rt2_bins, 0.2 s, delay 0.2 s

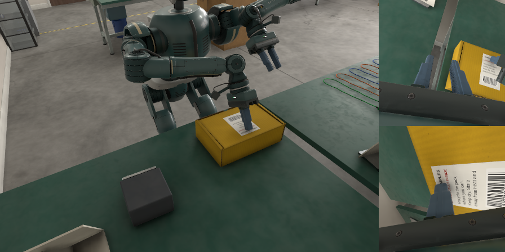R 573 -48 894, 50 -2 -86, -86 4 -50, 0. L 463 146 1013, 74 2 -67, 6 -100 3, 30. Base. Camera 1053 -515 1441, -69 35 -64, 49 87 -5

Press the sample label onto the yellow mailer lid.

0 119 128 141 128 128 128 255 128 128 128 128 128 128 186 128 128 128
